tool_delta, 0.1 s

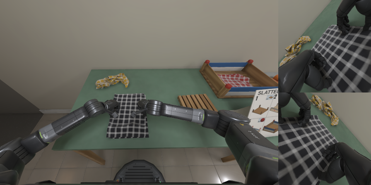R 21 604 366, -1 100 2, -37 -2 93, 45, tips 15 17 124, 21 77 126, 4 77 125, -13 77 122, -28 79 109. L -160 605 363, 1 100 2, -38 2 -93, 45, tips 15 -17 124, 21 -76 126, 4 -77 125, -13 -78 122, -28 -80 109. Base. Head 0 48. Camera 621, 0 74 67, 100 0 0

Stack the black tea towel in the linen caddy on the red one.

R500499505500500500501t500501500i500500500m500500500r500500500l500500500 L501500504500500500501t500499500i500500500m500500500r500501500l500500500 B500500500 E501499
